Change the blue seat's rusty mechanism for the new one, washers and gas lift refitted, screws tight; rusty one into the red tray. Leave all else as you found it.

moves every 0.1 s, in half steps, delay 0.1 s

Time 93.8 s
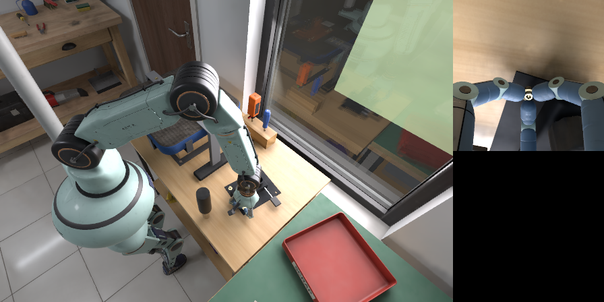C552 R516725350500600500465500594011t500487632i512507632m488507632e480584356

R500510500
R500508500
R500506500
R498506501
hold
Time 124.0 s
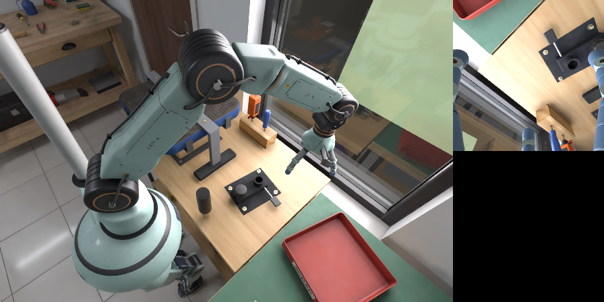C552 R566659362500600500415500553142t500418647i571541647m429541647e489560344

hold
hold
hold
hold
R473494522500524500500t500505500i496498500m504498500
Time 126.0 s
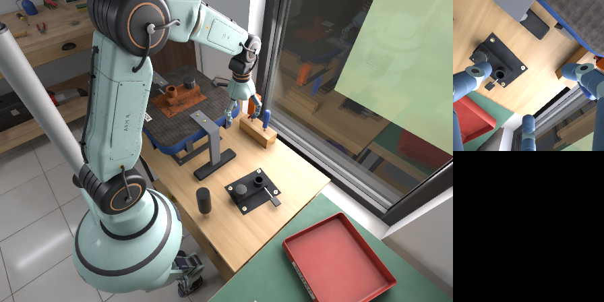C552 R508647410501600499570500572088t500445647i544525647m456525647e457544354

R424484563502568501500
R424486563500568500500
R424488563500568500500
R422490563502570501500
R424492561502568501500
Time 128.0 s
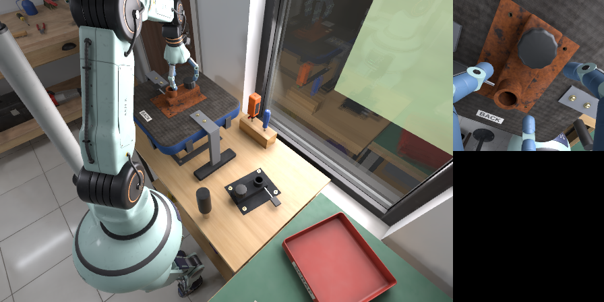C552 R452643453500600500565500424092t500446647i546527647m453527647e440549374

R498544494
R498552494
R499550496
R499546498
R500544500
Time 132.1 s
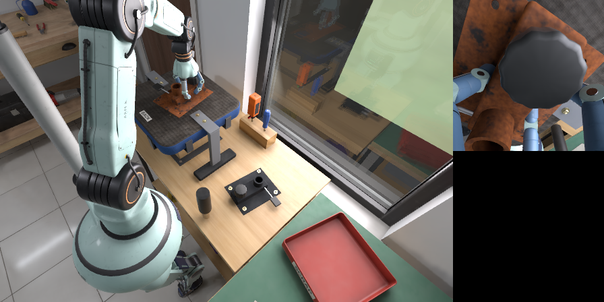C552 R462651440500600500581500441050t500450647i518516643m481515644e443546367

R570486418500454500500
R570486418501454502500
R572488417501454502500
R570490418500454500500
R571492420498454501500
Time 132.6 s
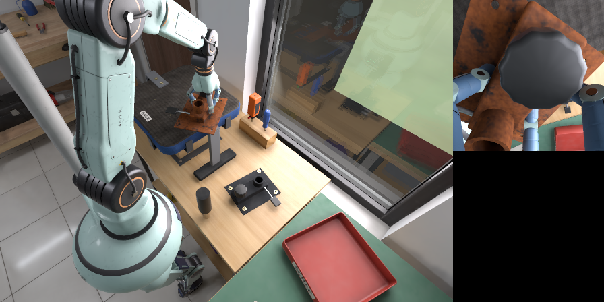C552 R482649417500600501598500480050t500450647i518516643m481515644e446540353

R573496419498454501500
R573500419500454500500
R573504419500452500500t500538488i501477494
R573508421498452501500
R573512421498454501500
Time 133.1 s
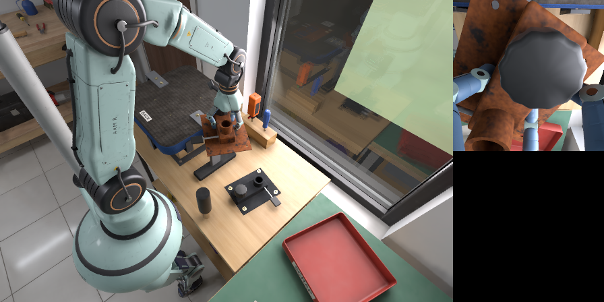C552 R501650395501600501597499524050t500450647i518516643m481515644e449539345

R574516423498454501500
R574522423498454501500
R574524423498454501500
R573526426498454501500
R573526427498454501500
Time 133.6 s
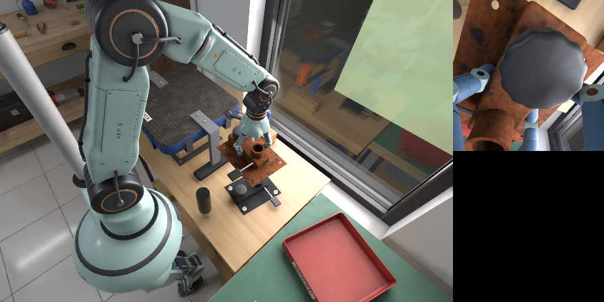C552 R521657374500600501577499563050t500450647i518516643m481515644e460541343

R571530428498454501500
R572530430498454501500i502477495
R573534427498452501500
R573536427498452499500
R570538432498454499500
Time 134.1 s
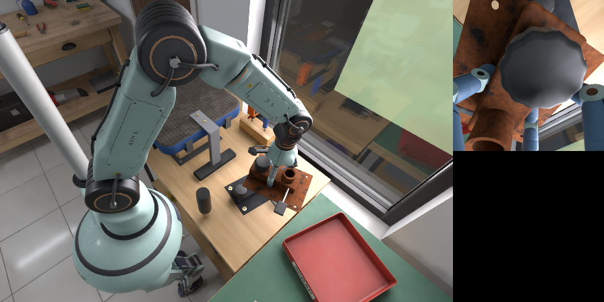C552 R541667354500600501543499590050t500450647i519516644m481515644e476549339

R570538432498454499500
R570538432499456498500
R572538432499454498500
R572538430498454499500
R572538430498454499500
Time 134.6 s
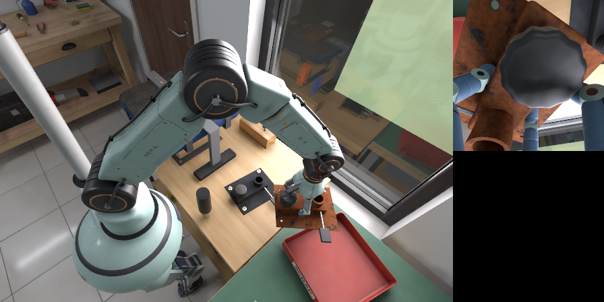C552 R560679335500600502501498600050t500450647i519516644m481515644e493561332

R572538432498454499500
R572536432498454499500
R572536432498454499500
R572538432497454497500
R569538435497456497500
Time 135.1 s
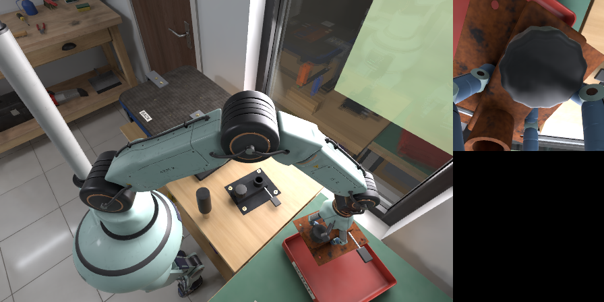C552 R580691316499600501458499591050t500450647i519516644m481515644e508580322

R564540438499458496500
R541544459499474496500
R518542484497490497500
R506522500497496497500
R501502502
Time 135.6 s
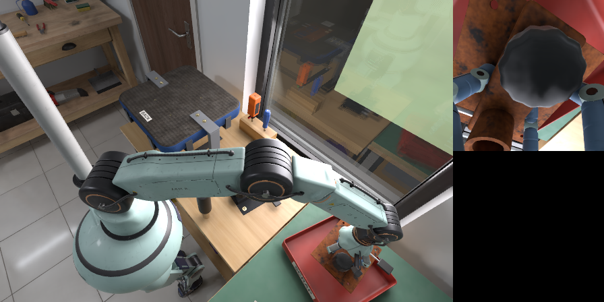C552 R593704303500600501434499575050t500450647i519515644m481515644e517601315

hold
hold
R501510502
R501530502m499478495
R498542501
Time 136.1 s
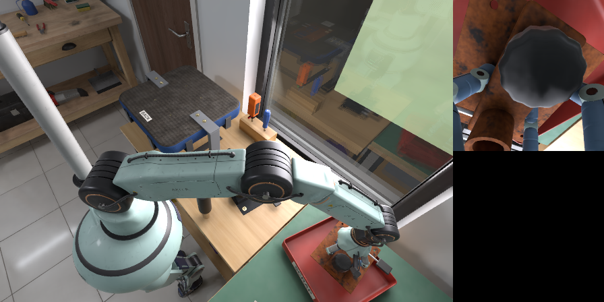C552 R593707303500600501433500574050t500450647i519515644m481515644e517603315

R500538500
R498534501
R500530500i498477493
R498522501
hold
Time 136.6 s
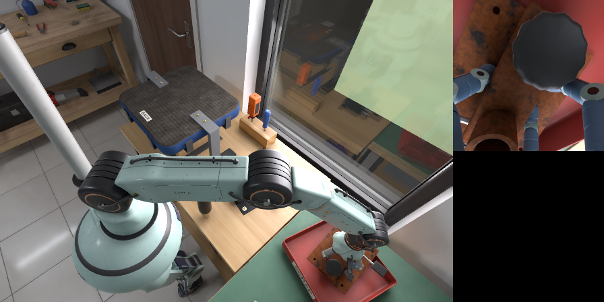C552 R593716303502600501433501574051t500450647i521516644m481515643e519610315

Rt500538490i479485488m518485489
hold
hold
R495504504i490481491m511482491
R495490504t500534491i494480493m508481492
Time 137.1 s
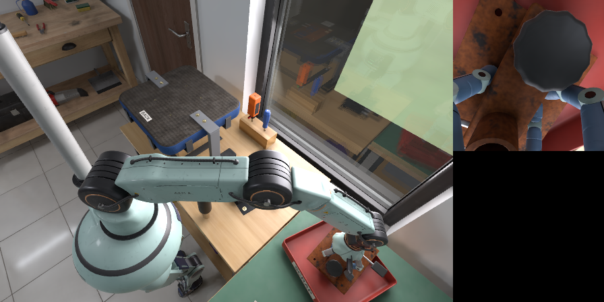C552 R594717303502600499433502574045t500453646i512518642m487518642e519610315

R495480504501502504500t500533491i496481494m506481493
R496472501
R494474500501504502500i493485493m507485493
R490480501501508502500t500532492m507485494
R490488501498510501500
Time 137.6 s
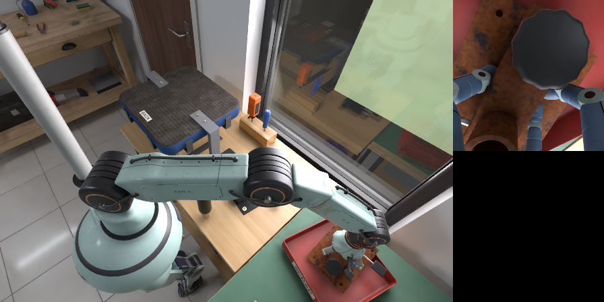C552 R592714303500600500435500576045t500452646i512518642m488518642e518607315

R490490501498510501500t500531492i494485494
R488490501498510501500t500530492m506485494
R488492501498510501500t500529493i496486495m505486495
R490492501498510501500m504486495
R490490501496510501500t500528493
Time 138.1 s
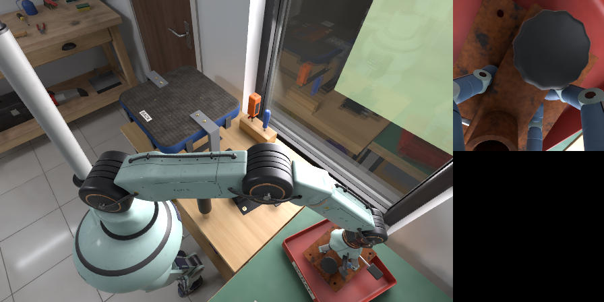C552 R589714304499600499442500582045t500453647i512519642m488519642e518605315

R488490501496510501500
R488492503498510501500
R488494503498510501500
R488494501498510501500
R490492501496508501500
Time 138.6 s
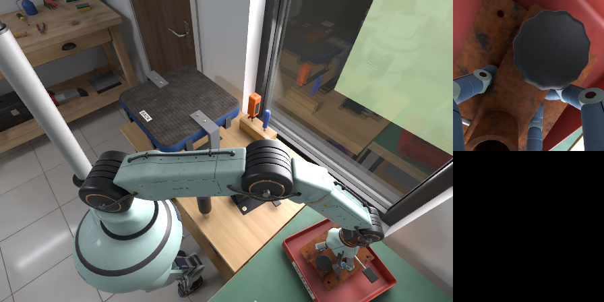C552 R587714304497600498450500587045t500453647i512519642m487519642e517602316

R490492501496510501500
R490492501496510501500
R492494502496508501500
R494496502497504503500
R498498501495502505500
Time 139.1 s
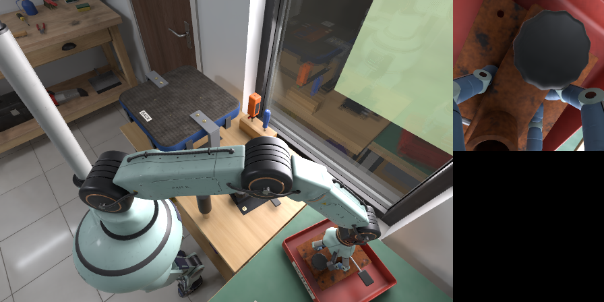C552 R584714304496600497458501591045t500453647i512519642m487519642e517601317

R502498501496500507500
R501498502496500507500
R501500502495500505500
R502498501495500505500
R502500501495500505500
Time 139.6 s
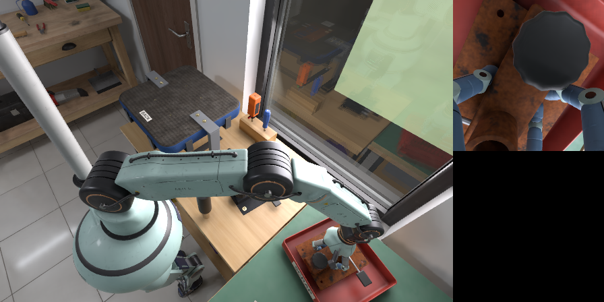C552 R584716305489599494459501591045t500453647i512519642m487519642e518606318

R502498501495500505500
R500500500496500507500
R502498499495500505500
R501500502495500505500
R503498503495500505500
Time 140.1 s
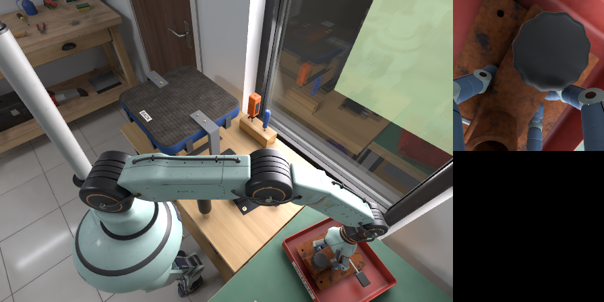C552 R584718305483598491459501591046t500453647i512519642m487519642e520614318

R502500501496500507500
R502498501495500505500
R501496502497500503500
hold
R500492500
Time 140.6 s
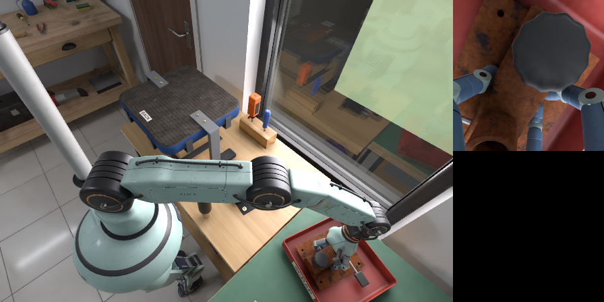C552 R585719305477597489459501591046t500453647i512519641m487519642e521621319

hold
hold
R500496500
R500502500
R500504500
R500504500
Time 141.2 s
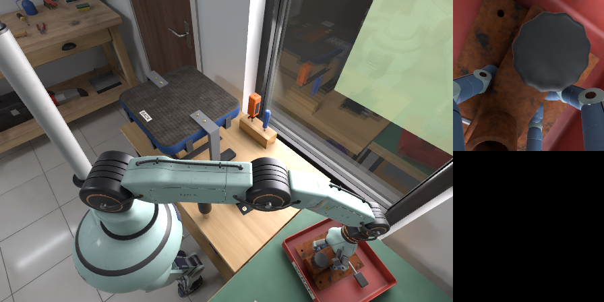C552 R585721305477597489459501591046t500453647i512519641m487519642e521622319

R501504502
R501504502
R500506500
R500492500
hold
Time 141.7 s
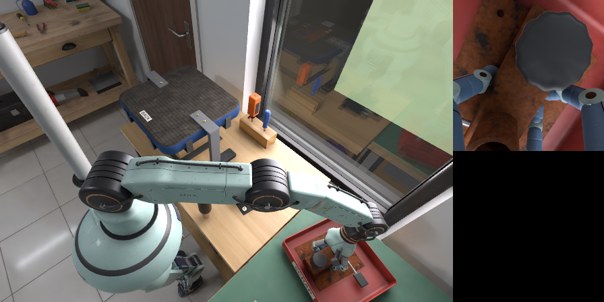C552 R585722305478597488459502591046t500454647i512519641m487519642e521624319

hold
hold
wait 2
R498500501502500501500t500516498i497493498m504494498
Rt500501500i500499500m500499500
Rt500498500i502501500m498501500
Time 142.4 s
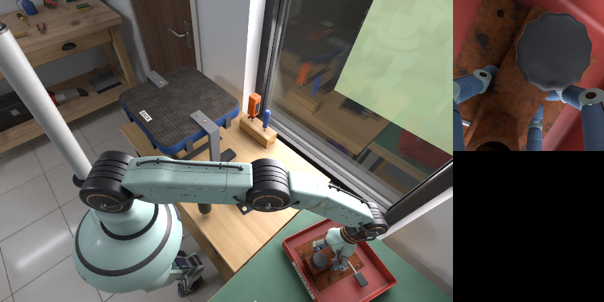C552 R585722305478597488459501591046t500453647i512520641m487519642e521624319

Rt500496500i504501500m496501500
Rt500492500i515505502m485505502
Rt500486500i531510504m472508504
Rt500492500i527506504m476508504
Rt500500499i518502502m475509503
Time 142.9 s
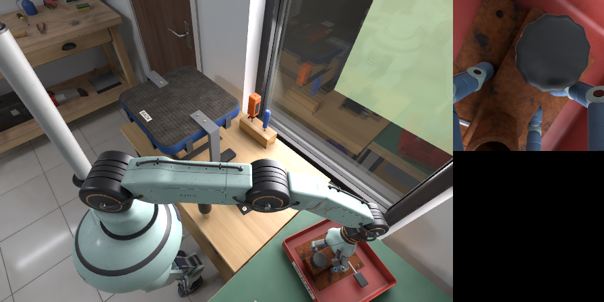C552 R585721305477597489459501591067t500443647i526525644m477523643e521624319

Rt500508500m475508503
Rt500507500i503499500m473508502
Rm472507502
R500512500m471507501
Rm471506501
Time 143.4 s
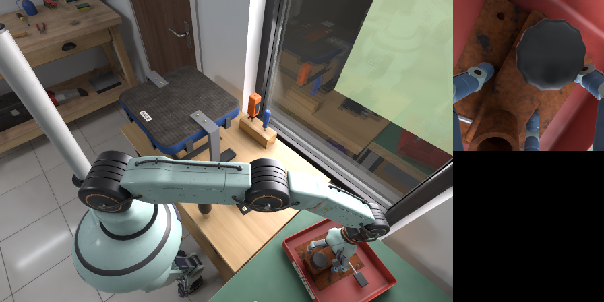C552 R585720305478597490459500591083t500447647i544527646m465526644e521623319

R502514499m470506500
Rm470505500
Rm470505499
R501506502m469504499
R501482502m469503498
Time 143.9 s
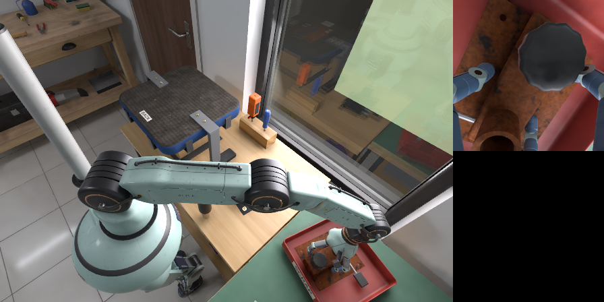C552 R585720304478597490458500591087t500447647i544527646m459528646e521622318

R499458502t500499500i503500501m474503497
R497432505m502499500
R485420515498500501500m519497502
R465430537501498498500t500499500m522497502
R445448557503496495500m515498501
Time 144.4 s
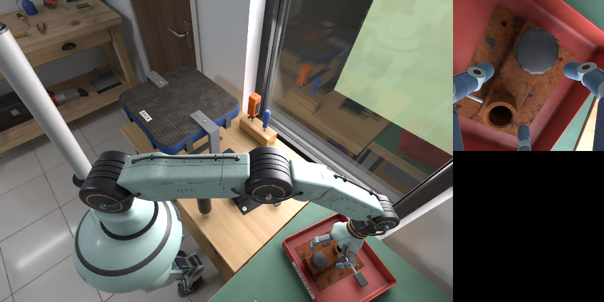C552 R584707306478597489459501591102t500447647i547527647m438529646e519610320

R432472569505496495500
R427490574505496495500m503499500
R425496573505496495500
R427498573505496495500
R427500574505498495500
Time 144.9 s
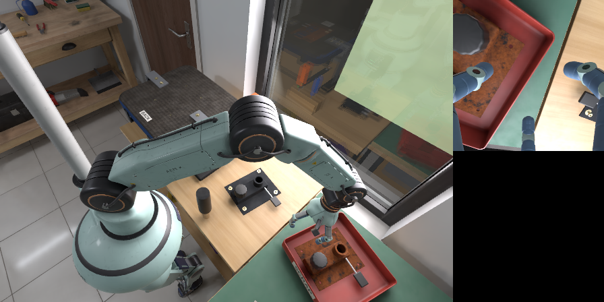C552 R566700324484598492455500589093t500446647i547527647m452527647e509583329

R427500574505498495500
R427498573505496495500
R427500573505496495500
R429500572505496495500
R429500572507496494500
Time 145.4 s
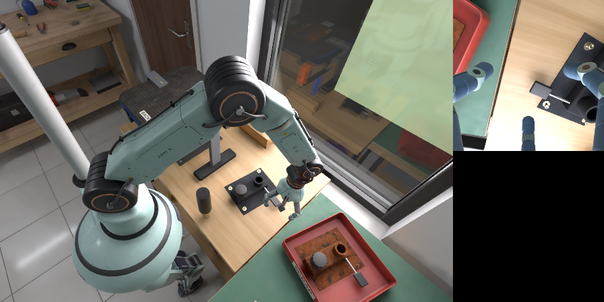C552 R547700344491599495452500588093t500446647i547527647m453527647e499570340

R427500573507496494500
R427500574505496495500
R429500572505496495500
R437500563505496496500
R451500549503498497500
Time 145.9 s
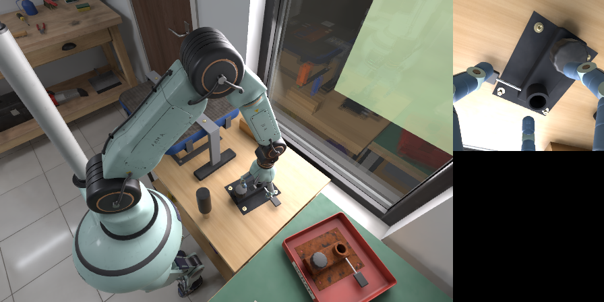C552 R527700365498600499449500586093t500446647i547527647m453527647e489562351

R468500534
R486500516502500499500
hold
hold
hold
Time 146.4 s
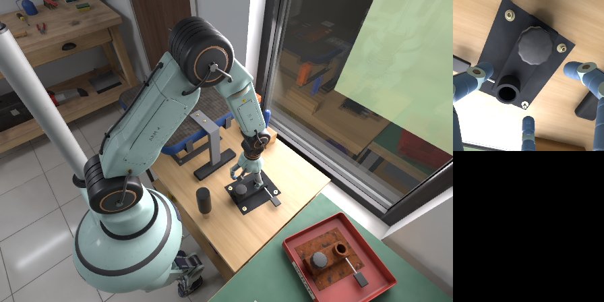C552 R520700372500600501448499586093t500446647i547527647m453527647e484560355

R502526501
R503554503
R504566505
R503560503
R500554500
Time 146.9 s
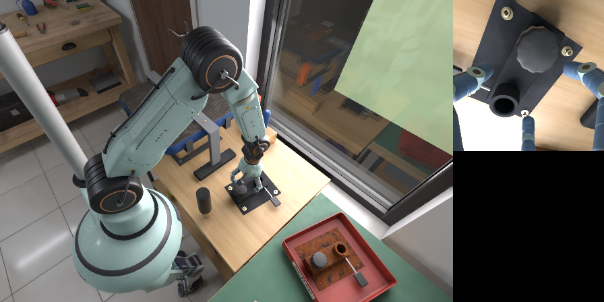C552 R521709373499600501448499585093t500446647i547527647m453527647e490567358

R500548500
R500544500
R500538500
R500522500
hold
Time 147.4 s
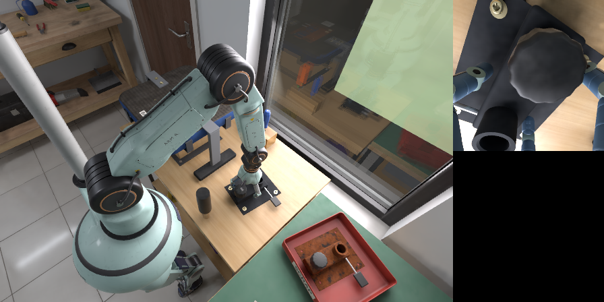C552 R521722373499600501448499585093t500446647i547527647m453527647e497577362

hold
Rt500505500i495498500m505497500
Rt500511500i490495500m511494500
Ri490495500
Rt500507500i490494500m510494500
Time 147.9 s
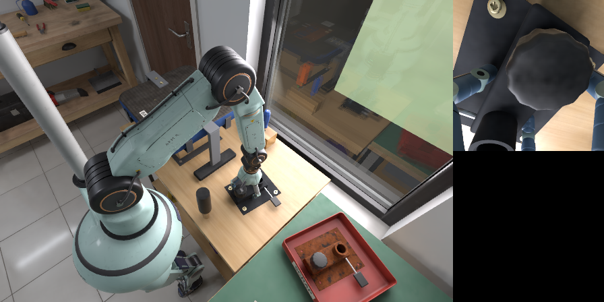C552 R521723373499600501448499586079t500452647i541524647m459523647e497578362

Rt500501500i499499500m501500500
Rt500511498i488493497m512493497
Rt500523494i477485491m523485491
Rt500531491i469481486m530481486
Rt500531491i478482490m522482490
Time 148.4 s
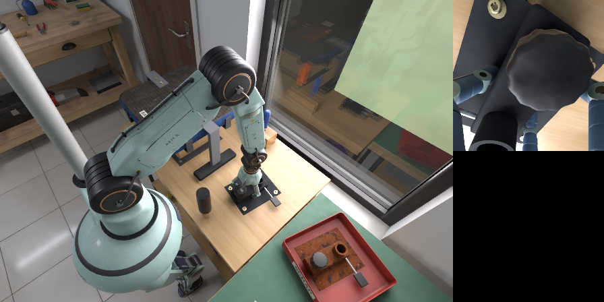C552 R521723373499600501448499586058t500454647i525520644m475520644e497578362

R500500500t500537488i485479491m515479491
Rt500534490i492478494m508478494
Ri493477494m507477494
Ri494476493
R500500500i495476493m506476493
R501500502
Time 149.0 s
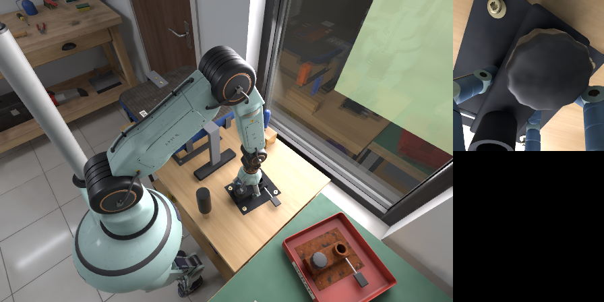C552 R521723373499600501448499585050t500454647i518519643m482519643e497578362

R499500502t500535489i497476493m504475493
Ri498476494m503475494
Ri499476494m502475494
R499502502
Ri501475494m500475494
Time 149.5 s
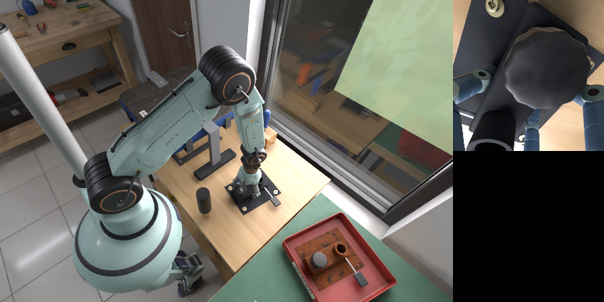C552 R521723374499600501448499586050t500452647i518517643m482517643e497578362

hold
hold
R500494500
R500486500
R500476500
R500462500
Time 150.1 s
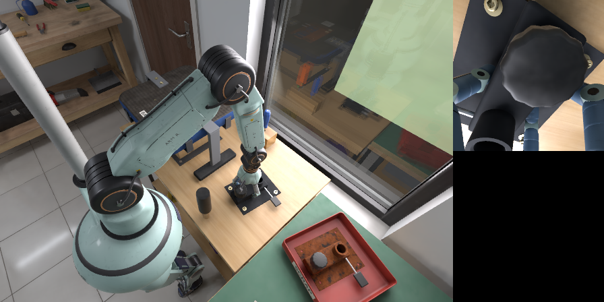C552 R520722374499600501448499586050t500451647i519516643m482516643e496577362

R498440501500504500500
R497412503499512498500
R493392512499530498500i501477495m499477495
R489390520498548501500
R486390525498558501500
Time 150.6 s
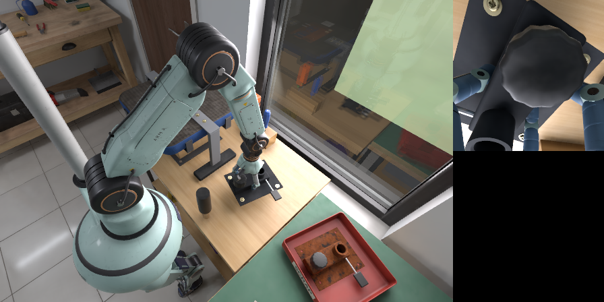C552 R519702376499600502463498593050t500450647i519516643m482516643e487564358

R487392527498560499500
R486390525498560499500
R485388527498560501500
R485388527498560501500
R483394528498560501500
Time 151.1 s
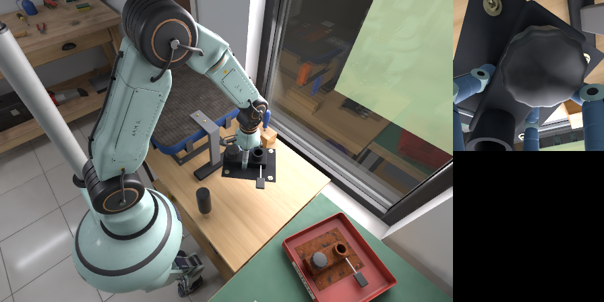C552 R515674383500600502518498598050t500450647i519516644m482516644e468548352

R479398535499564498500
R470408542499564498500
R458420551498566501500
R449436556499566502500
R441454564500564500500
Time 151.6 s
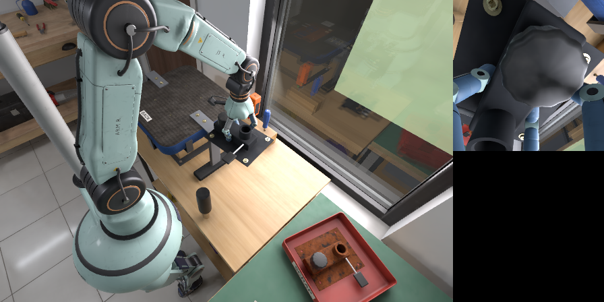C552 R507651394502600501571498571050t500450647i519516644m482516644e453540346

R433466571500564500500
R427480573501562502500
R426486575501562502500
R426490575501560502500
R424490576501558502500
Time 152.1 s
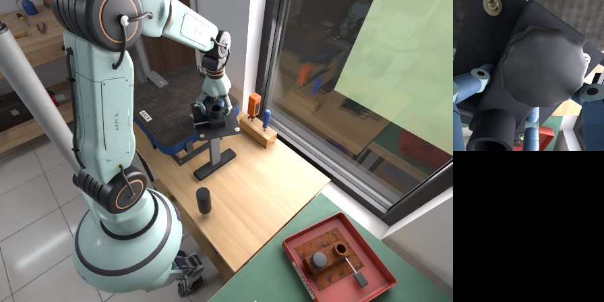C552 R488646413503600500598497518050t500450647i519516644m482516644e447539349

R422490578501560502500
R422490578502562501500
R426490575502560501500
R424490576502560501500
R426500575501560502500
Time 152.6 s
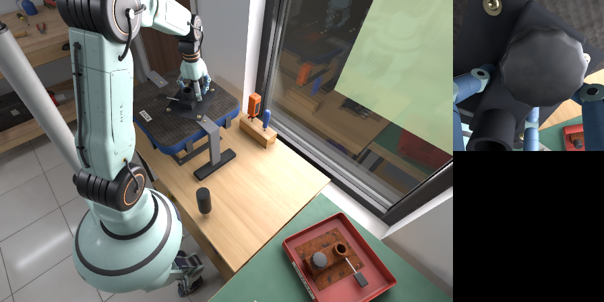C552 R468645434503600500593497463050t500450647i519516644m482516644e443542360

R431512573502558501500
R441522564502552501500
R454528550502542501500
R473534528502524501500
R492534508503508503500t500538488i501478495m498477495
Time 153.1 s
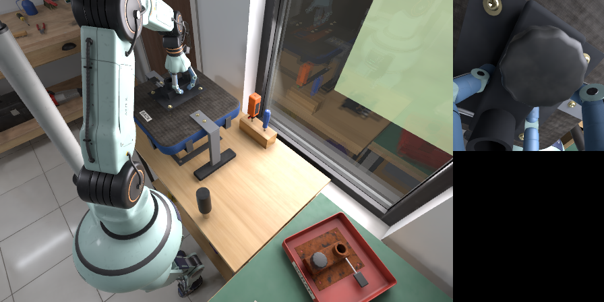C552 R452652451503600498566497425050t500450647i519515644m482516644e439549375

R500518500
R501500498502500501500
hold
hold
hold
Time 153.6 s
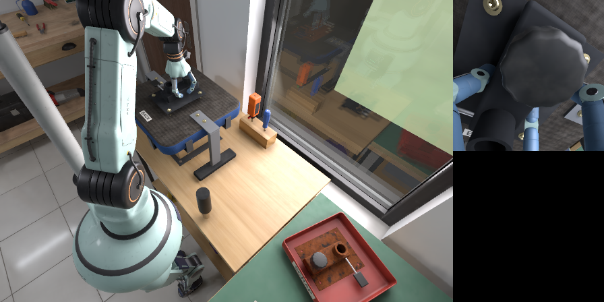C552 R452657452503600499565497424050t500450647i519516644m481516644e440552378

hold
R502500499503500503500
R504508501504502505500
R504508501
R504504499
R501502498502500501500
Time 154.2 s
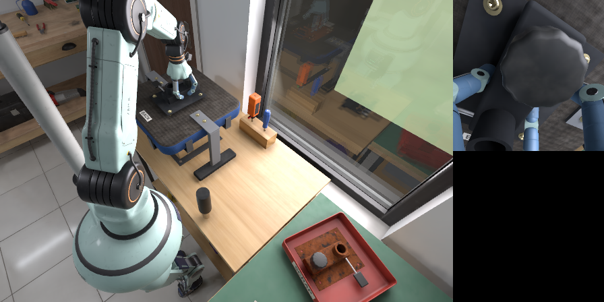C552 R452659452501600499564499423050t500450647i519516644m481516644e440552379

R499500498
R499500498
R499500498
R499500498
R500500500
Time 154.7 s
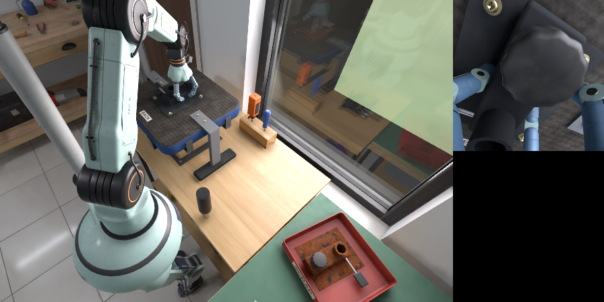C552 R452662452501600500564500423050t500450647i519516644m481516644e441553379

R500498500
hold
hold
R500492500
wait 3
R500500500500500500500t500524495i499488497m500487497
Rt500504500i500498500m500498500
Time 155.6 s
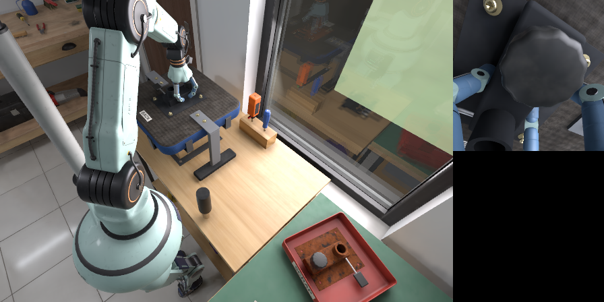C552 R452662452501600500564499423050t500450647i519516644m481516644e441553380

R500500500502500501500t500498500i502501500m498501500
Rt500496500i504501500m496501500
Rt500493500i512504501m488504501
Rt500488500i526511502m474511502
Rt500494500i526510502m473510502
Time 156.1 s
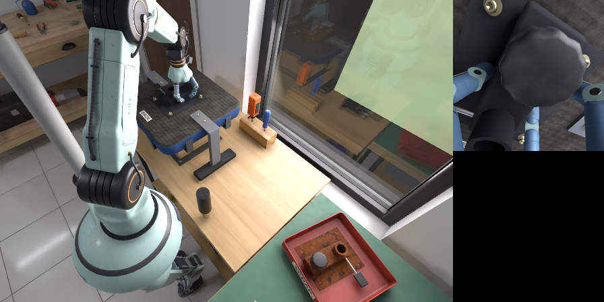C552 R452662452501600500564500423060t500445647i523518644m477518644e441553380

Rt500502500i515505501m484506501
Rt500508500m496501500
Rt500508500i500499500m501499500
hold
hold
